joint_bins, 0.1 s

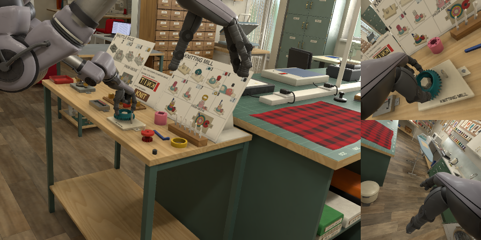R joints 5 3 135 3 -102 3, 429 -279 389, 1 0 -100, 100 -1 1, 96, tips 15 -12 123, 26 105 124, 5 106 125, -16 106 122, -40 102 103. L joints -27 19 84 -21 -34 68, 271 461 48, -1 0 -100, -76 -65 1, 35, tips 16 -11 125, 23 -79 126, 5 -45 62, -12 -43 56, -28 -40 50. Torso joints 742. Base. Camera 302 -865 496, 14 93 -33, 99 -12 9

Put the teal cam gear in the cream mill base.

128 128 128 128 128 128 255 128 128 128 128 128 128 128 128 128 128 128 128 128 128 128 129 127 125 127 130 129 54 128 128 128 128 128 128 128 128 128 128 128 128 128 128 128 128 128 128 128
